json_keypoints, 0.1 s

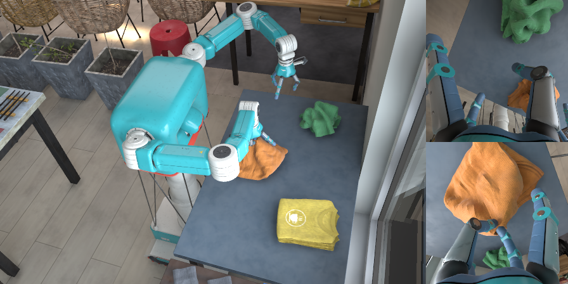R 363 56 128, 0 18 -98, 0 98 18, 0, tips 0 -7 121, 76 0 122, 0 6 121, -84 0 118. L 431 336 199, 0 0 -100, 98 -18 0, 70, tips 0 42 123, 96 0 109, 0 -42 123, -96 0 109. Base. Camera 697 -1001 1369, -30 60 -74, 94 32 -12
{"right": {"points": [362.4, 34.8, 246.1, 362.7, 46.0, 126.2, 362.8, 65.7, 129.7], "thumb": [0.0, -6.9, 120.8], "index": [75.7, 0.0, 121.8], "middle": [0.0, 5.8, 120.8], "ring": [-84.0, 0.0, 118.2]}, "left": {"points": [430.9, 336.9, 319.4, 475.3, 328.1, 199.5, 386.7, 344.4, 199.3], "thumb": [0.0, 41.5, 123.0], "index": [96.2, 0.0, 108.6], "middle": [0.0, -42.0, 122.9], "ring": [-96.2, 0.0, 108.6]}, "base": [0.0, 0.0, 0.000]}

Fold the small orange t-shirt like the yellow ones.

{"right": {"points": [362.8, 26.7, 253.6, 362.8, 38.9, 133.8, 362.9, 58.6, 137.4], "thumb": [0.0, 18.4, 99.3], "index": [75.6, 0.0, 121.8], "middle": [0.0, -28.2, 85.2], "ring": [-85.0, 0.0, 117.9]}, "left": {"points": [430.9, 336.8, 319.3, 475.3, 328.1, 199.4, 386.8, 344.4, 199.3], "thumb": [0.0, 42.1, 122.8], "index": [95.4, 0.0, 109.2], "middle": [0.0, -41.9, 123.0], "ring": [-95.4, 0.0, 109.2]}, "base": [0.1, 0.0, 0.000]}
